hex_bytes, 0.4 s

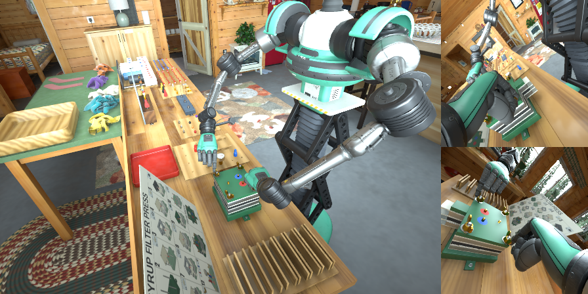R -62 604 704, 0 94 -34, 5 -34 -94, 0, tips 21 44 80, 19 53 126, 6 43 75, -10 40 66, -22 39 60. L 104 607 594, -5 93 35, 20 36 -91, 0, tips 21 -44 80, 16 -53 126, 7 -44 74, -10 -40 66, -22 -38 60. Base. Camera 719, -3 58 81, 100 5 0

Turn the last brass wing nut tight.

8087FB8008017D9870FFF8008008007FA7F27F68008008008008008008008008007F38038007FC82685FFFF800800800800800800800800800800800800800800800800800800
